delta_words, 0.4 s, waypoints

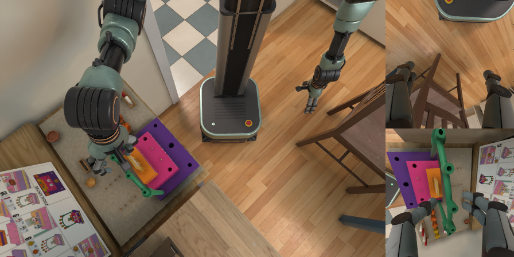R -237 529 88, -22 95 -20, -72 -30 -62, 47, tips 0 -33 145, 12 32 146, -12 31 147. L 503 968 457, 12 99 4, 1 -4 100, 126, tips 0 75 145, 12 -74 147, -12 -74 147. Base. Camera 1592, -6 95 30, 100 7 0

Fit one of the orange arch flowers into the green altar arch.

R up 20 away 6 ccw 1 tipleft 1 open 1t500500500i500500500m500500500 L right 0 B500500500
